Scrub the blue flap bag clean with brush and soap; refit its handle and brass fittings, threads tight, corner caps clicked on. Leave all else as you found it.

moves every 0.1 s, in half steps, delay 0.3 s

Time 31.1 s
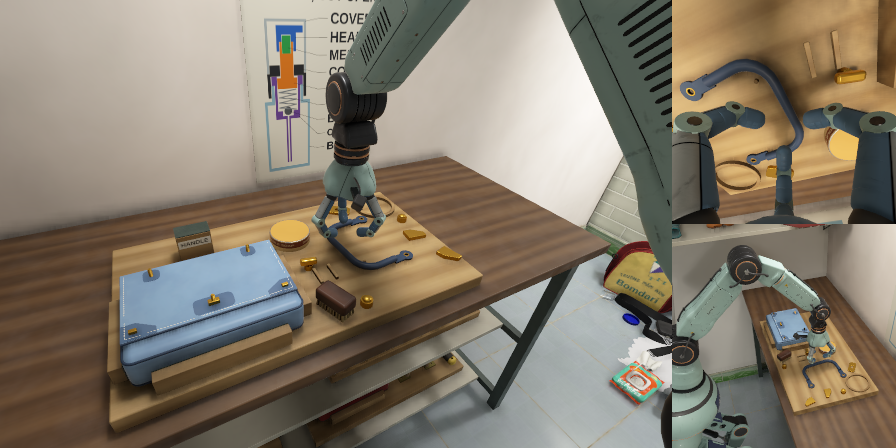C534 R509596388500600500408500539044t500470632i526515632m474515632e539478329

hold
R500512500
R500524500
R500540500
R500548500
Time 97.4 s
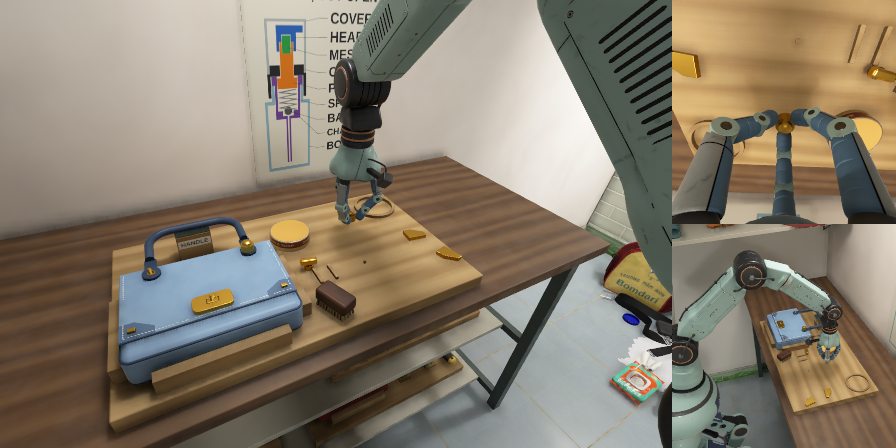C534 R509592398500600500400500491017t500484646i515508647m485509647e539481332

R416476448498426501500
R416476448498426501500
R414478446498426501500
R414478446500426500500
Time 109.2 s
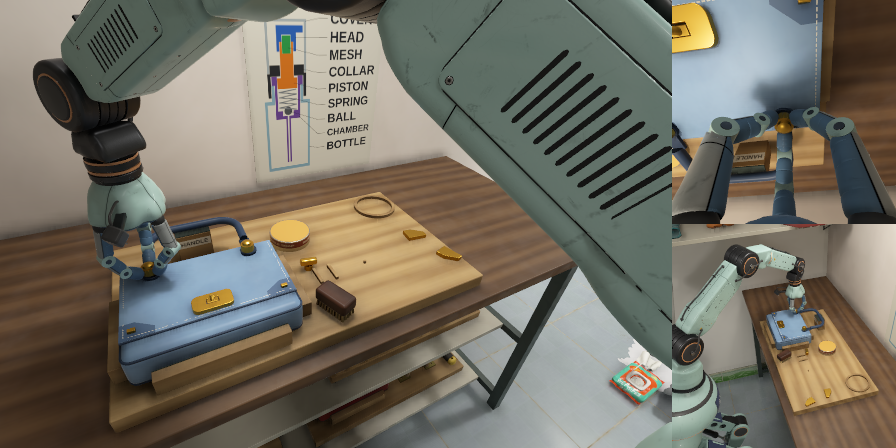C534 R433589350500600500404500529015t500485646i514507646m487508646e504492313

R500500500500618500500m517488489
R500500500500616500500
R500500500500618500500
R500500500500616500500
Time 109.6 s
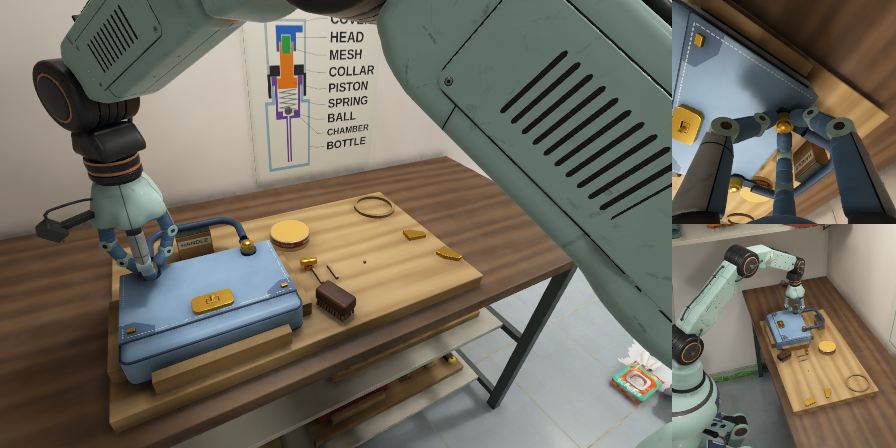C534 R433589350500600500461500592015t500485646i514507646m487508646e504492313

R500500500502620499500
R500500500502616499500
R500502500500616500500
R500500500500616500500
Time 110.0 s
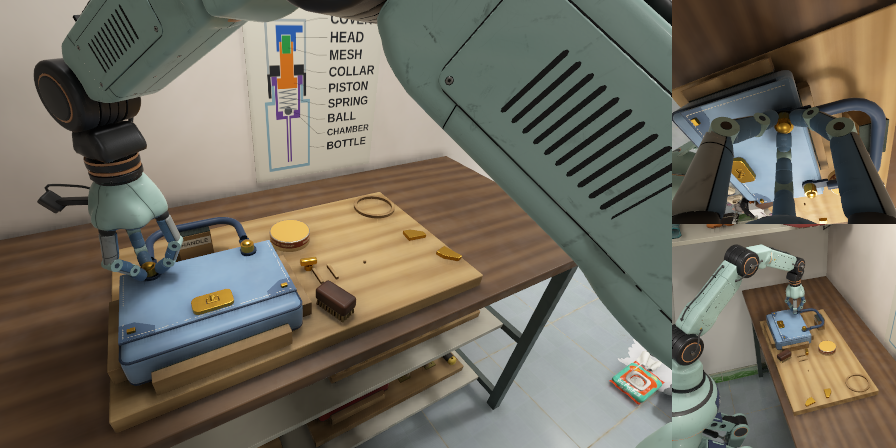C534 R433589350500600500546500589015t500484646i514507646m486508646e504492313

R500500500500618500500
R498502501500594500500
R500500500500544500500
Rt500513493i485490490m515490491
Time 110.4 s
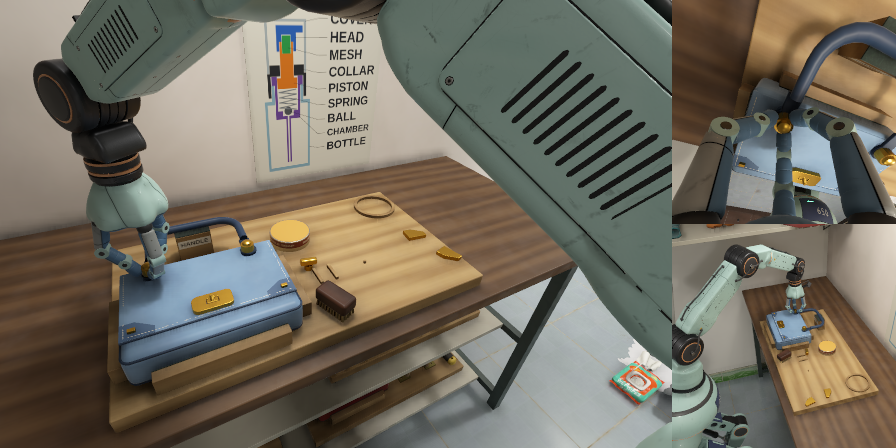C534 R433589350500600500598500522015t500484646i514507646m486508646e504492313

Rt500511495i487492492m513492493
Ri488492493m512492493
Rt500506498i493496497m506496497
Rt500501500i499500500m501500500
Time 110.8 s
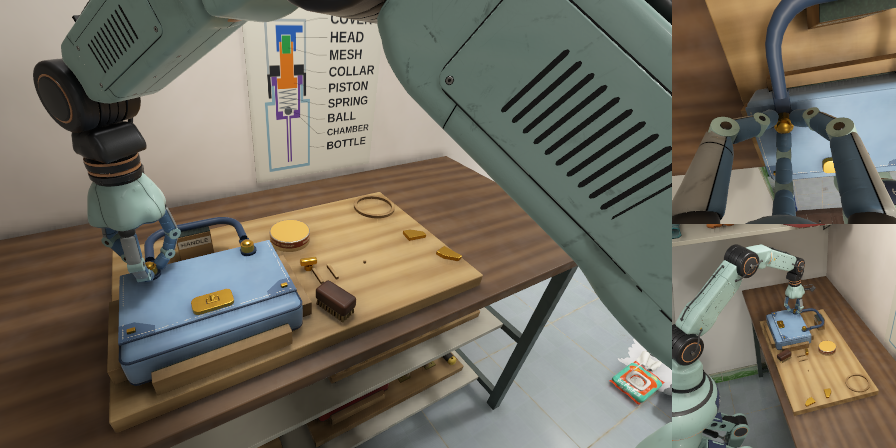C534 R433589350500600500598500480016t500484646i514507646m486508646e504492313

Rt500498500i502501500m498501500
Rt500496500i503502500m497502500
Rt500497499
Ri502501500
Rt500499500i502501500m498501500
Rt500498500
R498498501500474500500i501501500
R498496501500428500500i501501500
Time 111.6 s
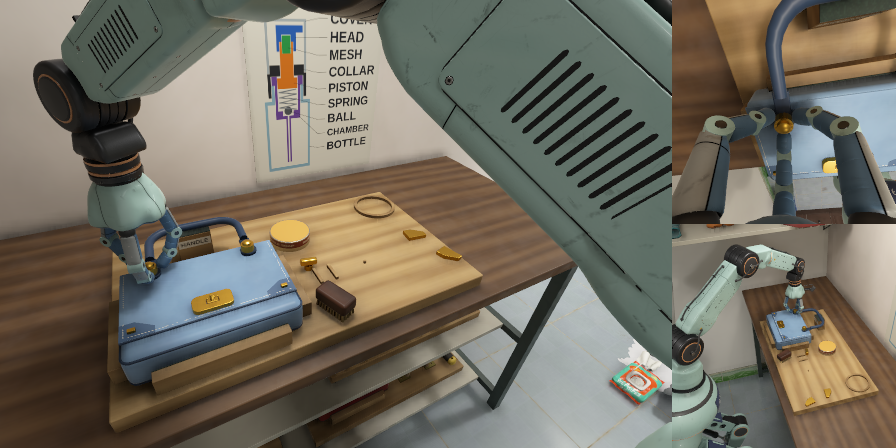C534 R433589350500600500598500480024t500480646i517510646m483510646e504492313

R500494500500396500500
R502492499500384500500
R502492499500382500500
R500496500500380500500
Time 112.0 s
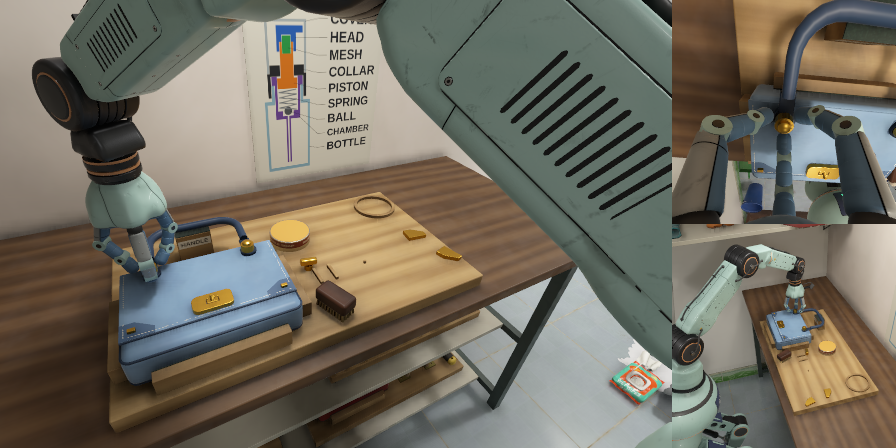C534 R433589350500600500599500515027t500478646i519511646m482511646e504492313

R500498500500382500500
R500500500500382500500
R500500500498382501500
R500500500497382500500
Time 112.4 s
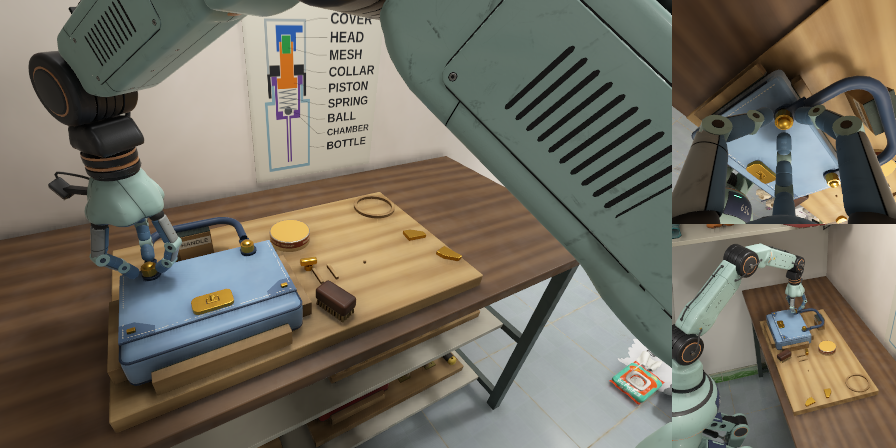C534 R433587350500600500551500586027t500478646i519511646m482511646e504491313

R500500500500384500500
R500500500500382500500
R500500500500380500500
R500500500500382500500
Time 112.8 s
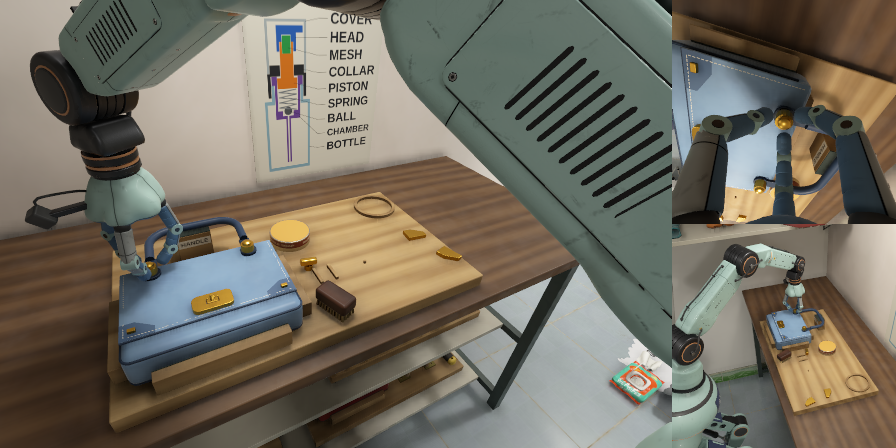C534 R433587350500600500467500594027t500478646i519511646m482511646e504491313

R500500500500382500500
R500500500500382500500
R500500500500382500500
R500500500500384500500
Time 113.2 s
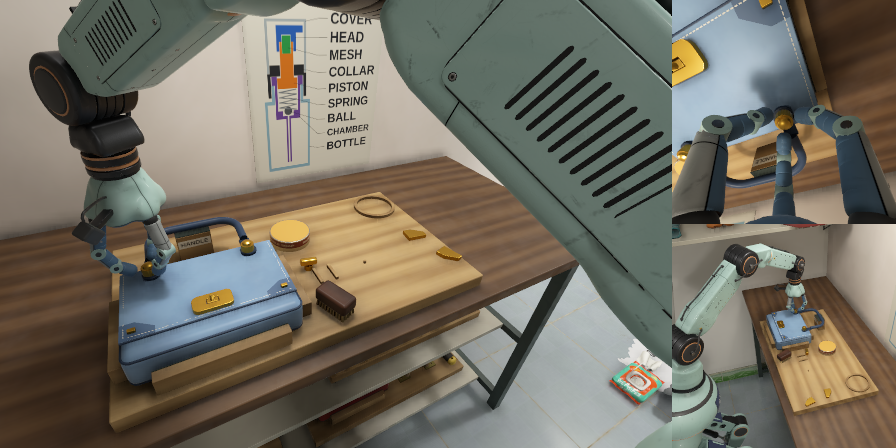C534 R433587350500600500406500534027t500478646i519511646m482511646e504491313

R500500500500382500500
R500500500500384500500
R500500500500382500500
R500500500500384500500
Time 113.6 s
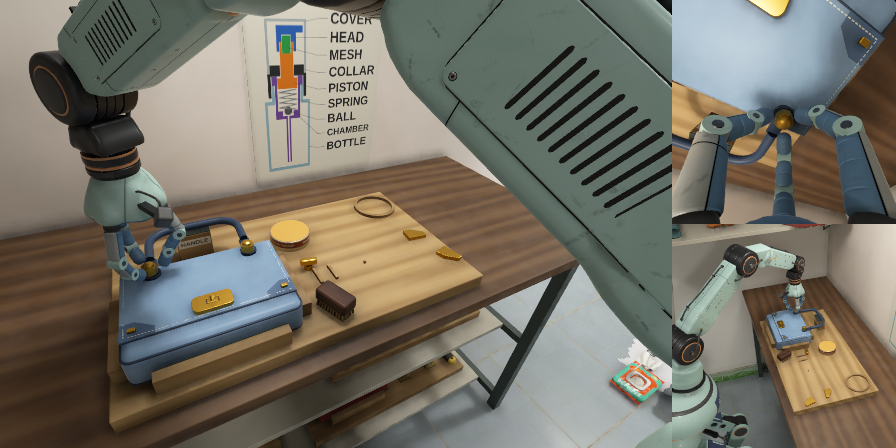C534 R433587350500600500414500448027t500478646i519511646m482511646e504491313

R500502500500384500500
R500504500500384500500
R500506500500382500500
R500506500500382500500
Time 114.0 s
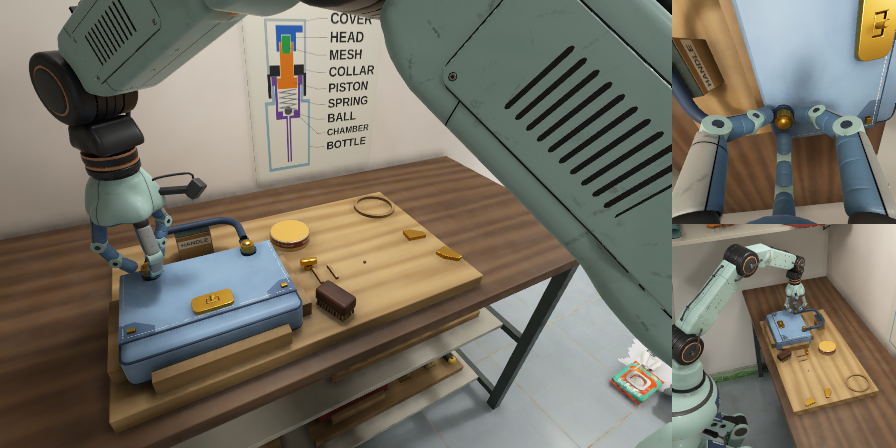C534 R433587350500600500485500401027t500478646i519511646m482511646e504491313

R500504500500408500500t500504500i496498500m504498500
R500502500500456500500
hold
Rt500504500i496498500m504498500
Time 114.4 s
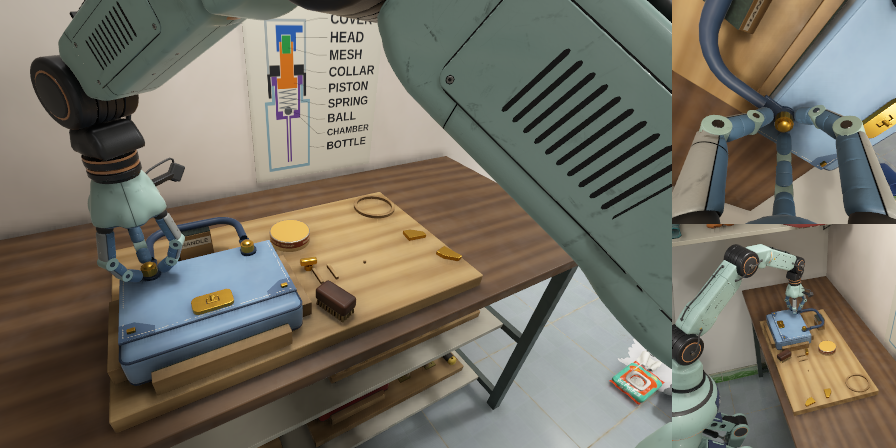C534 R433588350500600500566500425027t500478646i519511646m482511646e504492313

Ri496498500m504498500
Rt500502500i501500500m499500500
Rt500504498i493496496m507495496
Rt500510495i485491491m515491491
Rt500515492i479488487m521488487
Ri481489488m519489488
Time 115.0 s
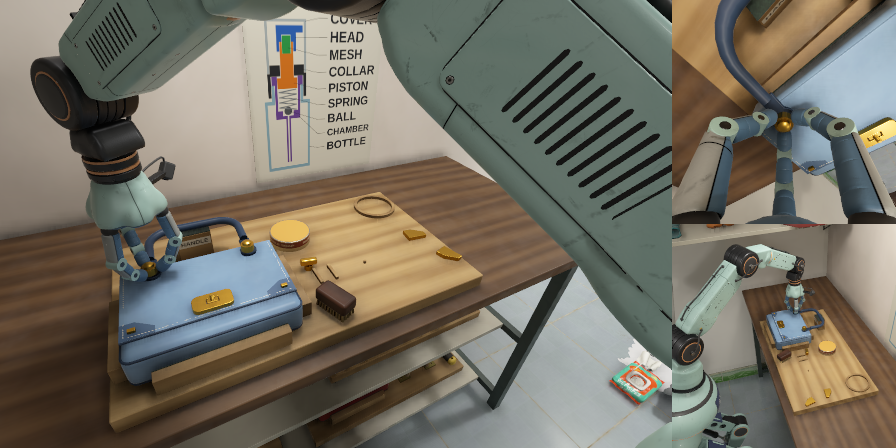C534 R433588350500600500574500432019t500483647i515509647m485509647e504492313

R500498500500526500500
R500500500500574500500
R500500500500606500500
R500500500500614500500
R500500500500618500500
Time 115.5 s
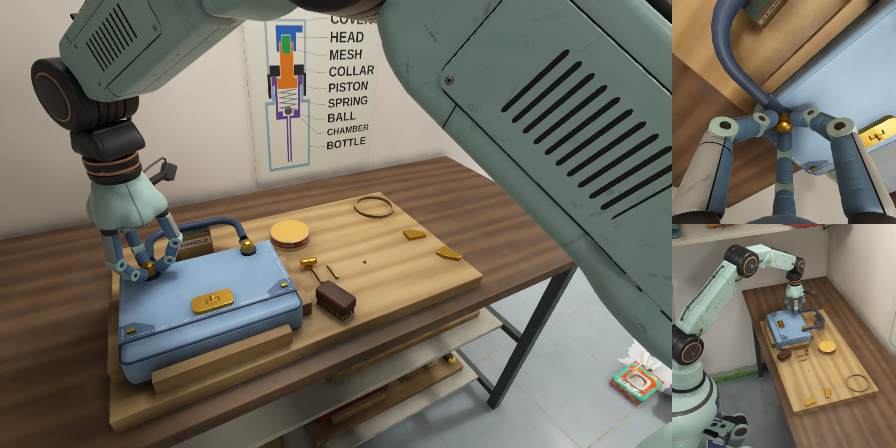C534 R433589350500600500568500427015t500484646i514508646m487508646e504492313

R500500500500620500500
R500500500500618500500
R500500500500616500500
R500500500499616498500
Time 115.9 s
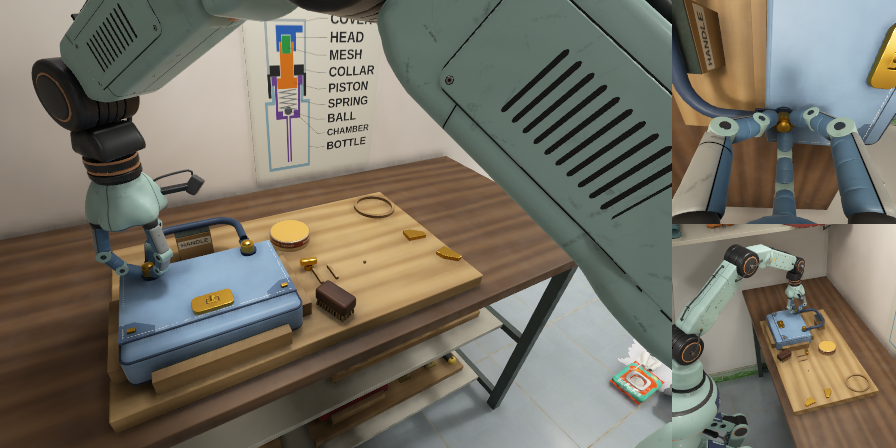C534 R433589350500600500492500400015t500484646i514508646m487508646e504492313

R500500500499620498500m517488489
R500500500500618500500
R500500500502618499500
R500500500502618499500
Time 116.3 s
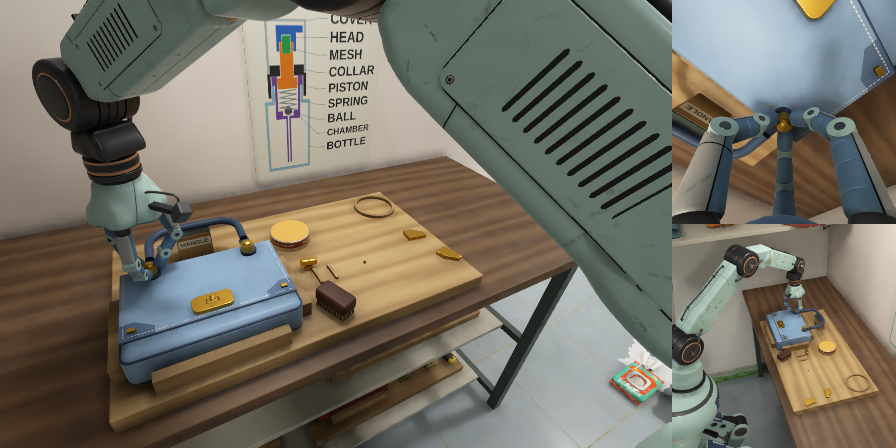C534 R433589350500600500418500442015t500484646i514508646m487508646e504492313

R500500500500618500500
R500500500500618500500
R500500500500616500500
R500500500500618500500
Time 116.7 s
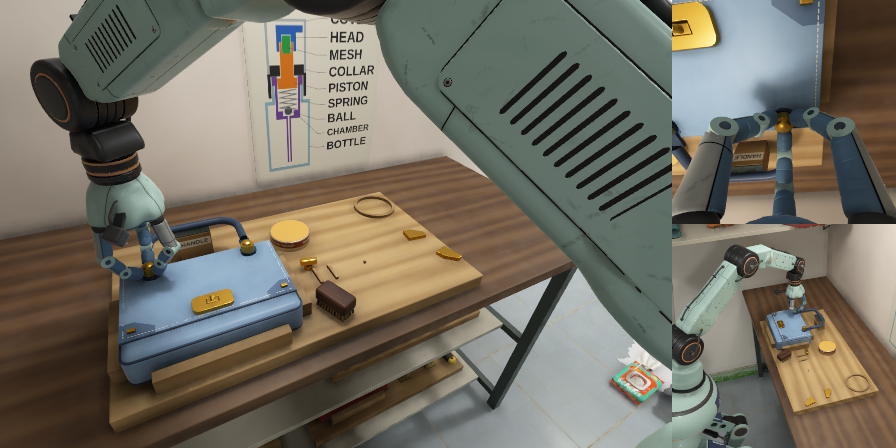C534 R433589350500600500404500527015t500484646i514508646m487508646e503492313

R502500499500616500500
R502500499500616500500
R500500500500616500500
R500500500502618499500i481490489m517487489
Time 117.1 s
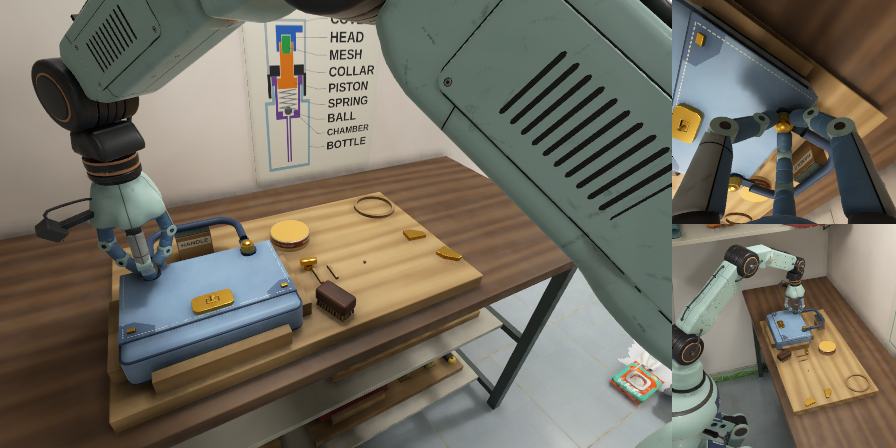C534 R433589350500600500460500592015t500484646i514508646m487508646e503492313

R500500500502618499500
R500500500500616500500
R500500500500618500500
R500500500500618500500
